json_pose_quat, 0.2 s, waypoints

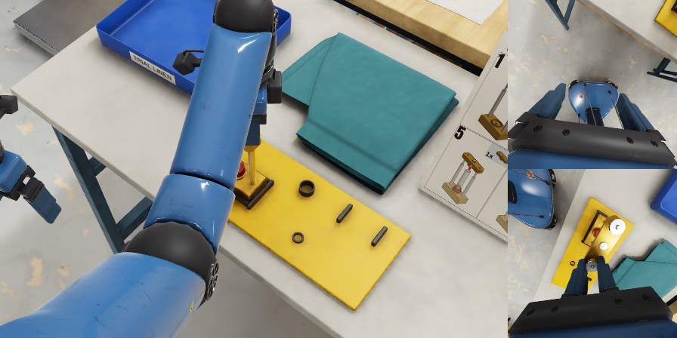R 636 -180 185, 0 0 -100, 95 31 0, 21. L 443 121 131, 8 -9 -99, -11 -99 9, 94. Base. Camera 108 -373 912, 53 19 -83, 31 -95 -2
{"right": {"position": [0.636, -0.180, 0.185], "rotation": [0.000, -0.586, -0.810, 0.000], "gripper": 0.021}, "left": {"position": [0.443, 0.121, 0.131], "rotation": [0.045, 0.997, -0.053, 0.041], "gripper": 0.094}, "base": [0.000, 0.000, 0.000]}

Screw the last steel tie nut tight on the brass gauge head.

{"right": {"position": [0.636, -0.181, 0.184], "rotation": [0.000, -0.761, -0.649, 0.000], "gripper": 0.009}}
